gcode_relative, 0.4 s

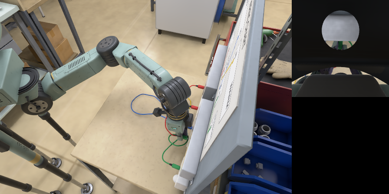R 744 -294 74, 15 -11 -98, -60 -80 0, 11. Base. Camera 569 -545 716, 12 58 -81, 96 -26 -4

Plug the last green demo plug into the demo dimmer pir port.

G91 G1 X6.7 Y-5.9 Z-0.3 A-0.5 B-0.5 C0.0 S0.4
M100 (base) -0.3 0.3 0.0
